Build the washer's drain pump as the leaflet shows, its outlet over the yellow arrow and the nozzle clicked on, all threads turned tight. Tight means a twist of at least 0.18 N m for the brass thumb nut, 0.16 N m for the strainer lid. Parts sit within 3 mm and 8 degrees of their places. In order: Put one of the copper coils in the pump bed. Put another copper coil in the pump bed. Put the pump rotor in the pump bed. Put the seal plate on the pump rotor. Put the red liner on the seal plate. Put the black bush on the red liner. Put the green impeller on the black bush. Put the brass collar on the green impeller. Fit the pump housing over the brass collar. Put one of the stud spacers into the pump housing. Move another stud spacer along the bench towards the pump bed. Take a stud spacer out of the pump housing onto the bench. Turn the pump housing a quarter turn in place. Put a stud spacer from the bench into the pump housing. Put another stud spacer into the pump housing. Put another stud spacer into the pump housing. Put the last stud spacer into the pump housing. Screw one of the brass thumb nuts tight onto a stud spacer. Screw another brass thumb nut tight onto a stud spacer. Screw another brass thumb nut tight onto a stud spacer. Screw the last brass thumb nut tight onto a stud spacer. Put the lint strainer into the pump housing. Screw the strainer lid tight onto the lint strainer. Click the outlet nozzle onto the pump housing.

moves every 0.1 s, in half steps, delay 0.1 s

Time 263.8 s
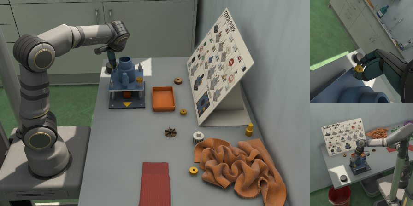C539 R455675524500600500467500594021t513523605i517556606m504556605e416613442

R501500498500534500500t501513496i500487497m500495498
R500500500500582500500t501518494i500485496m500493497
R502498501500616500500t501517494i499487496
R503498499500630500500t502518494i499487496m500492497
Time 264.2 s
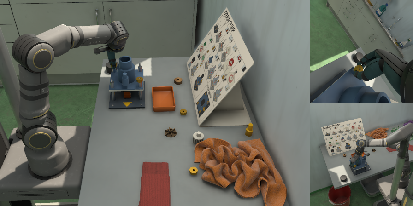C539 R455675524500600499480501598017t513525604i518554606m503556605e413612441

R504498500501632498500t503519493i499487495e407504495
R504498500503628499500t503521493i499485495m501491497
R504498500503596499500t503523491i498484494m501490496
R505498498503558499500t503519493i498487495m500492497
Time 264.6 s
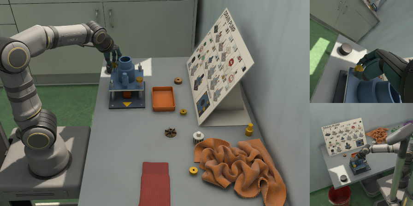C539 R454675525500600499552501585017t512525604i519553606m503556605e397612440

R505498498500528500500t502507498i500496499m500497499
R506498496500508500500t501500500i501501500m499500500
R504498495500466500500t501499500i500502500m500502500
R502498494500420500500t501499500i500503500m500502500
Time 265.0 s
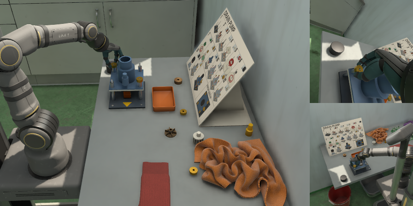C539 R455674525500600500572500569019t511523604i519554606m503556605e392613442

R502500494497384501500t501499500i500502500m500503500
R501500496498370499500t500498500i500502500
R501500496500366500500m500501500
R501500496502372501500t500503500i499498500m500496500
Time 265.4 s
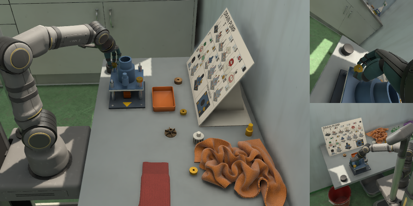C539 R455674524500600499527501596024t512522604i519558606m503559606e403612439

R503500497504404501500t500505500m500494500
R503500497502442501500m500494500
R501498498502472501500t501504499i499495499m500498499
R501498498500492500500t501514495i499488496m501496497
